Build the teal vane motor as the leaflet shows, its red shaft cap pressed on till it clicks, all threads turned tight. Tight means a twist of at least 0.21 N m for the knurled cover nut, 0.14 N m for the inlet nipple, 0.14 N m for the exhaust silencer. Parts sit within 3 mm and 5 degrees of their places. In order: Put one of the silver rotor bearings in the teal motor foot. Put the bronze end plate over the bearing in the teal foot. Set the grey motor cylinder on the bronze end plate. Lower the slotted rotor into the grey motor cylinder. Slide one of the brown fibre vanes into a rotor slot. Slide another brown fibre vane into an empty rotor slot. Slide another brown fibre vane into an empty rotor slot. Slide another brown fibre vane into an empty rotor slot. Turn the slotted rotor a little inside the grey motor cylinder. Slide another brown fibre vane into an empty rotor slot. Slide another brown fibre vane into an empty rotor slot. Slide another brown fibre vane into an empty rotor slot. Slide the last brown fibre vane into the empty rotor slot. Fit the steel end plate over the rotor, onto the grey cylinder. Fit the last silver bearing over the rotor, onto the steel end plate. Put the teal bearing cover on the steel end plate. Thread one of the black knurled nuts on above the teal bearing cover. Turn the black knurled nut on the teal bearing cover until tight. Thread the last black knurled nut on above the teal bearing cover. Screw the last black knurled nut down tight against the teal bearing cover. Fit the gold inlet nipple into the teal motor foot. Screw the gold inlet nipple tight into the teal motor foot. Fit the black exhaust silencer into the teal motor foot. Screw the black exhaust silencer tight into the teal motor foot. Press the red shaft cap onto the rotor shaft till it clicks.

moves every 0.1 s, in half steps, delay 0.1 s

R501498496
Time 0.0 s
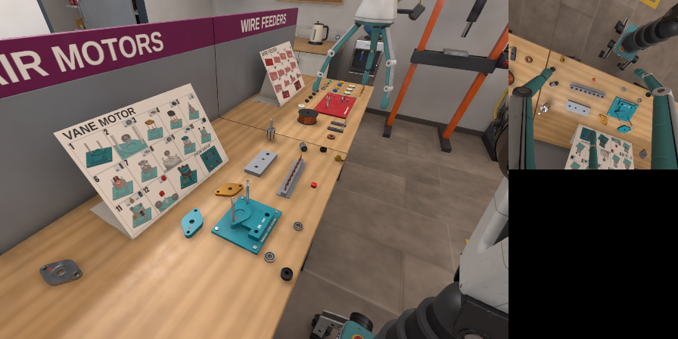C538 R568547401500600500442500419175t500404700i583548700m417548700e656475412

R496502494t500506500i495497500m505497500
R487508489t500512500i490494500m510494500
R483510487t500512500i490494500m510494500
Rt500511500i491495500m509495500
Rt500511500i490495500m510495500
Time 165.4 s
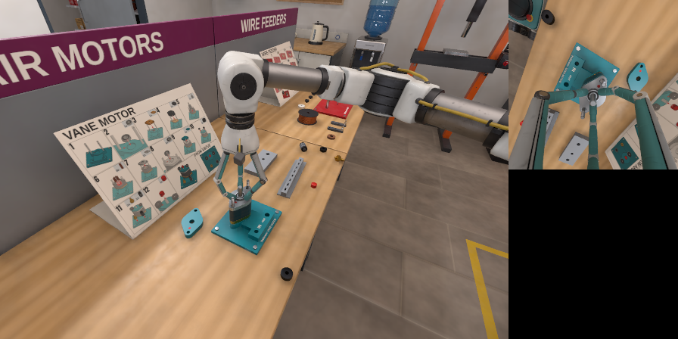C538 R497605363500600501412500547023t500482698i515508697m484509698e582544388

R501480498t500501500i497498500m504498500
Rt500513496i484491495m516491495
R501488496t500519494i477487492m523487491
Rt500499502i502502502m498501502
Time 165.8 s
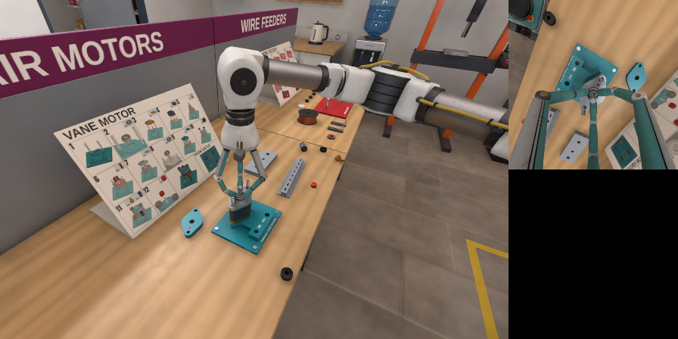C538 R497603363500600501412499547011t500486697i509505696m491506696e582543388

Rt500493503i505503503m496502503
Rt500500501i496498499m504497499
Rt500512496i484491494m516491494
Rt500515495i482489493m518490493
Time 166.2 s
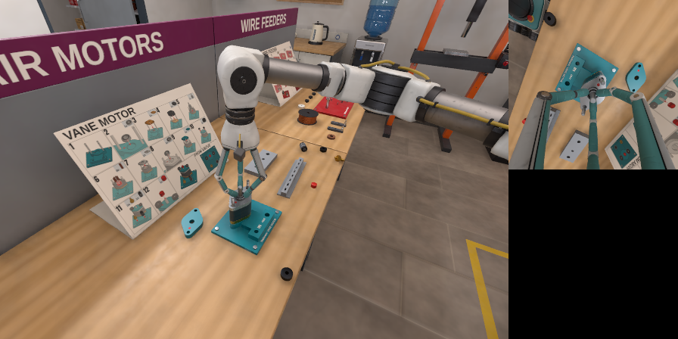C538 R497602363500600501412499547011t500486698i509505697m491505698e582542388

Rt500508497i488493495m513493495
Rt500504499i491495497m510495496
hold
Rt500505499i490495497m511495496
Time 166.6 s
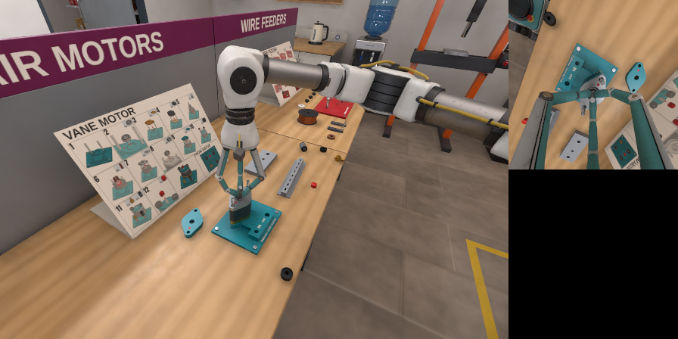C538 R497602363500600501412499547007t500488697i508504697m492504697e581542388

Rt500506498i489495496
hold
Ri489494495m512494495
Rt500506498i488494495
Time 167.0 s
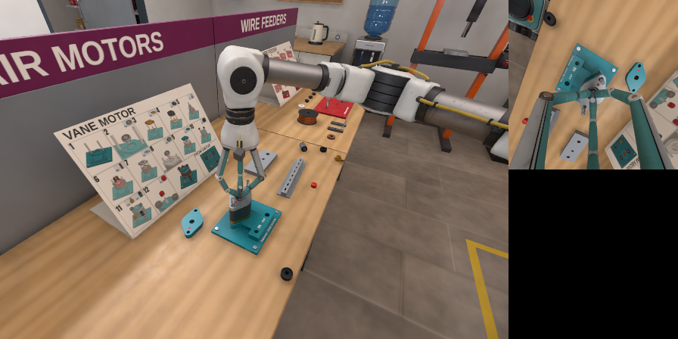C538 R497602363500600501412499547007t500489697i508504697m492504698e581542388

R503498499m513493495
R504498501t500507498
Ri487493494m514493494
R502498501
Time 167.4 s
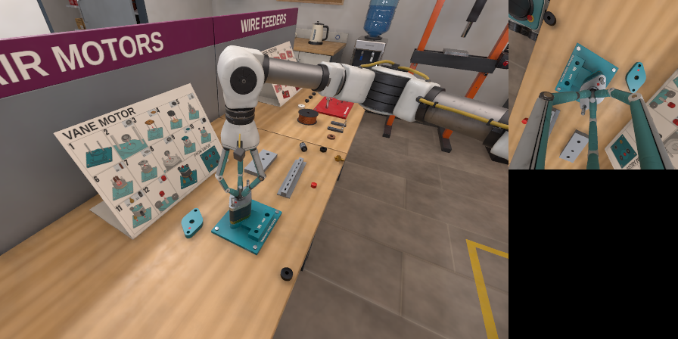C538 R497602363500600501412499547007t500489697i508504697m492504698e582542388

R498498499t500508497i486493494m514493494
R496498499i484492493m515492493
R495498496t500509496
R498498493500500500500
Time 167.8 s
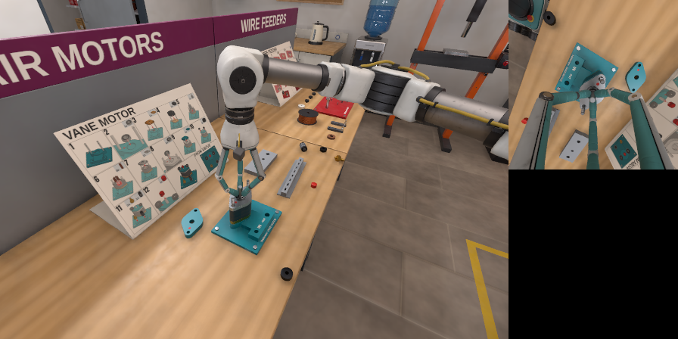C538 R497602363500600500412500547007t500488697i508504697m492504697e581542388

R499498491t500510497
R502498490i485493494
R504498491
R505498491
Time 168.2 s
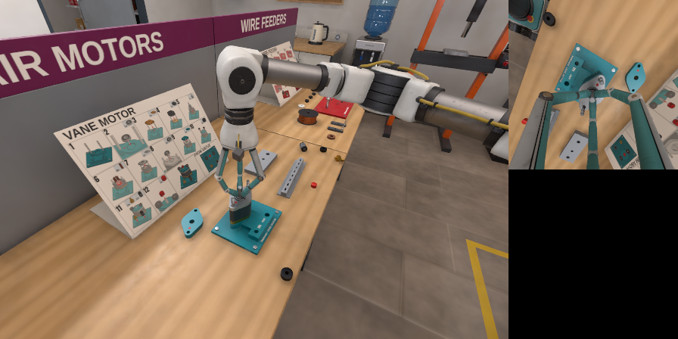C538 R497602363500600500412500547007t500489697i507504697m492504697e581542388

R507498494
R508498497t500508497m517492493
R507498498
R506498500
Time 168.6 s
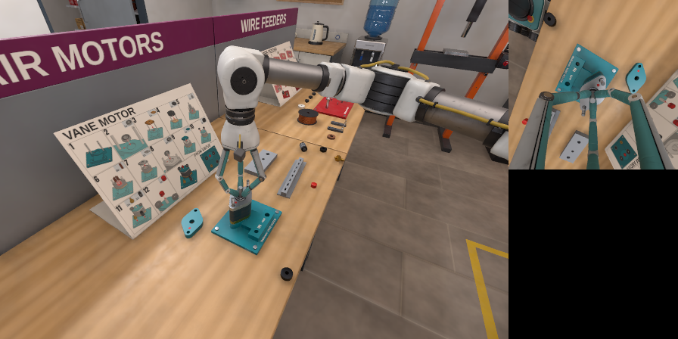C538 R497602362500600500412499547007t500489697i507505697m492504697e582542388

R504498501
R501498503
hold
R499498502
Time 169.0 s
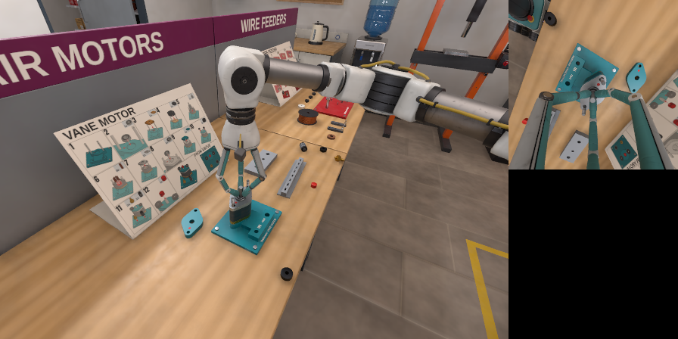C538 R497602363500600500412500547006t500489697i508504697m492504697e582543389

R498498499i484492493
R500498496
Rt500505499i492496497m508496497
Rt500501500i500501500m500501500
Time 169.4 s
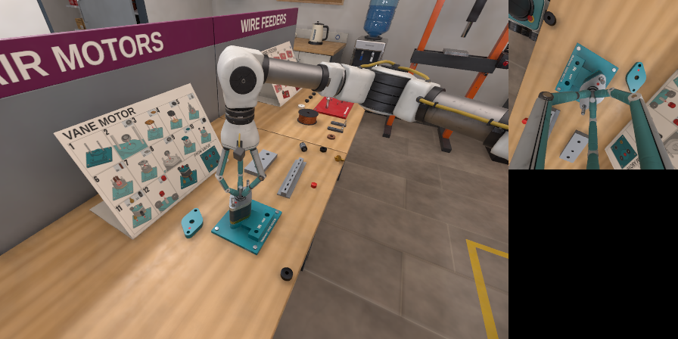C538 R497602363500600500412500547007t500488697i508504697m492504697e582543388

Ri499500500m501500500
Ri499500500m501500500
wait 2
R501472496m502499499
R498448495500504500500t500498499i501500499m500500499
R483432494500522500500t500490500i509505500m491505500
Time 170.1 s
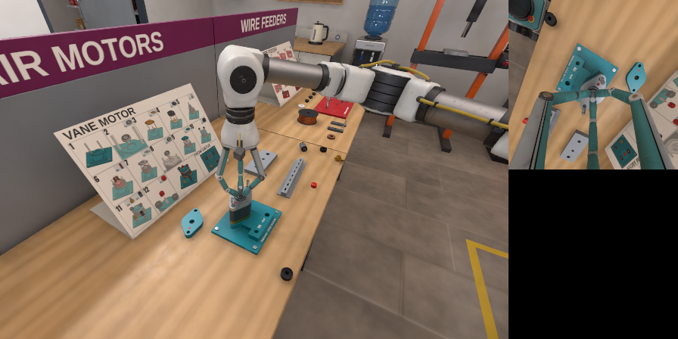C538 R497601363500600500412500547010t500488698i509505698m491505698e582542388

R468436490500548500500t500481501i517510501m482511501
R443458487500584500500t500478502i519511502m480512502
R425482484500616500500t500481501i517510501m483510501
R420500485500638500500t500488501i512507501m488507501
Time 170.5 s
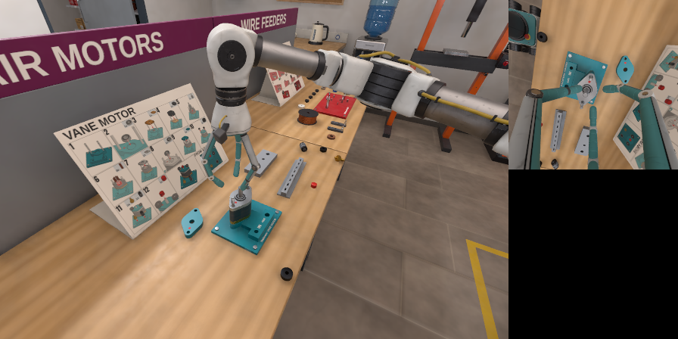C538 R491592362500600500428500570053t500465699i528516699m472516699e577538385

R425512484502650501500
R432520487502654501500
R440528488502654501500
R445534488501654503500i501501500
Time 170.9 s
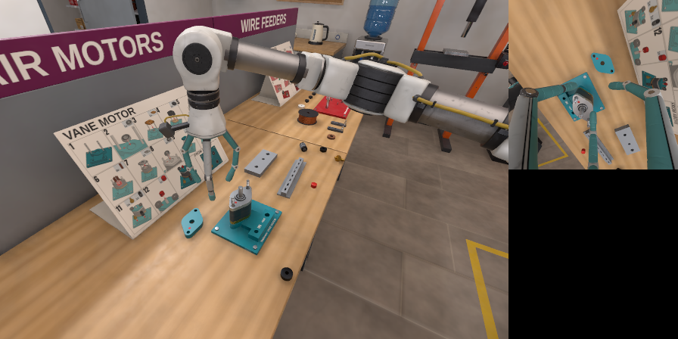C538 R479594360501600500500500600073t500456700i537521700m463521700e567537375

R449540489501654503500
R451546488502654501500
R453556489502654501500
R459572491502650501500
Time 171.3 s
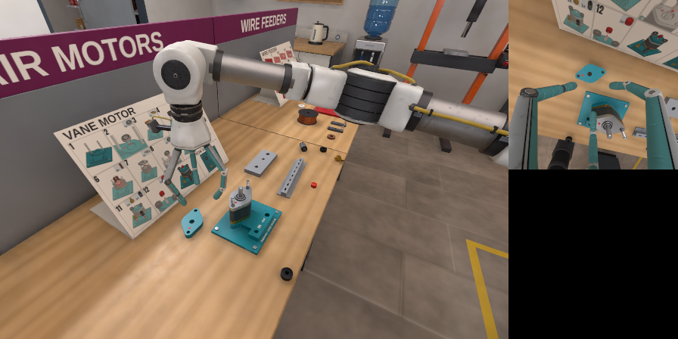C538 R471601358500600499574500567074t500456700i537522700m463521700e560539367

R464584493502640501500
R477586493502604501500
R487578495502564501500
R497552497
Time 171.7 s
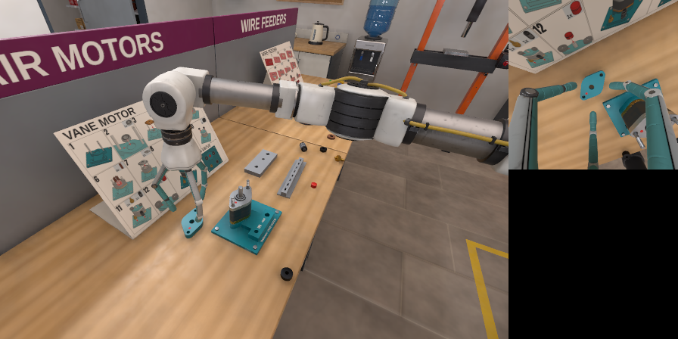C538 R465614357501600499600499503074t500456700i537522700m463521700e555544360

hold
hold
hold
R501498496
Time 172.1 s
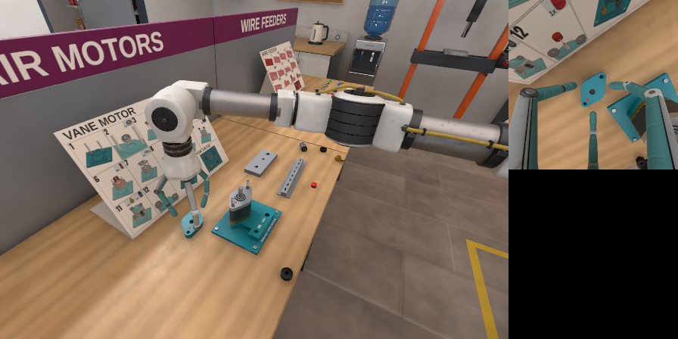C538 R465619358500600500600500495074t500456700i537522700m463521700e554547359

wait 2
R505508498
R506518500
R506530500
R504532500
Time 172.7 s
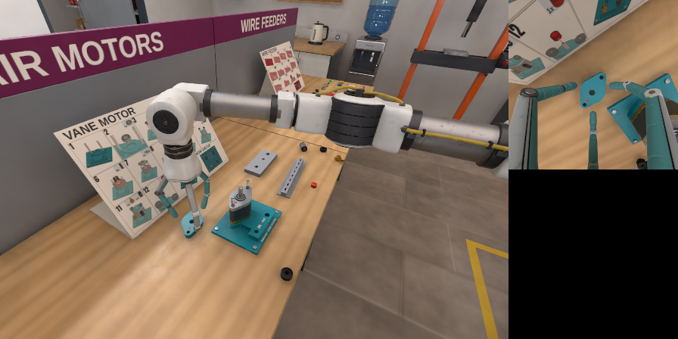C538 R465621358500600500600500495074t500456700i537522700m463521700e555548359

R503528497
R503522497
hold
hold
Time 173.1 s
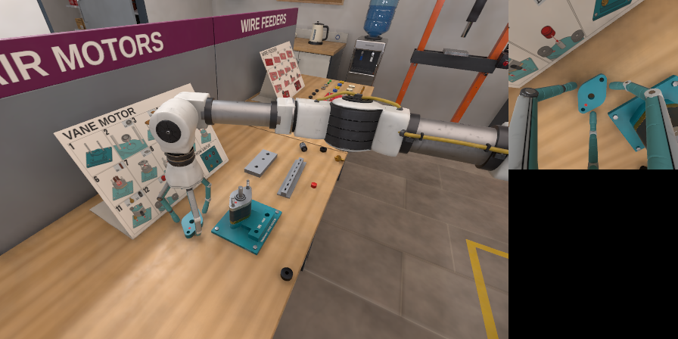C538 R465626358500600500600500495074t500456700i537522700m463521700e555551359

hold
Rt500503500i498499500m503499500
R501498496t500505500i496497500m505498500
R501500496t500505500i496497500m505497500
Rt500505500i496497500m504497500
